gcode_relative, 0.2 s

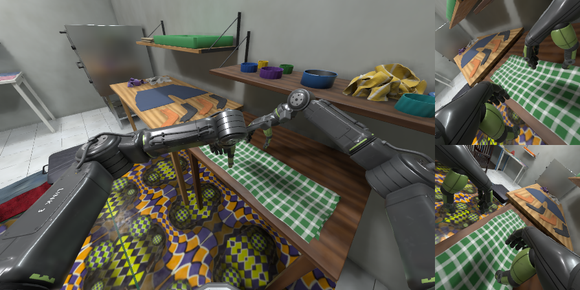R 589 -164 873, -8 5 -100, 56 83 0, 59, tips 15 10 124, 21 84 125, 4 84 125, -13 85 122, -28 87 110. L 501 -36 873, 1 -9 -100, -96 -27 1, 60, tips 15 -9 124, 21 -84 125, 4 -85 126, -13 -85 122, -28 -87 109. Base. Head 0 38. Camera 108 -4 1240, 79 0 -62, 0 -100 0

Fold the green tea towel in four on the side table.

T1 G91 G1 X0.4 Y0.1 Z-0.2 A0.0 B0.0 C0.0 S59.4
T2 G91 G1 X0.4 Y0.1 Z-0.2 A0.0 B0.0 C0.0 S60.5
M100 (base) -1.6 -7.1 1.1
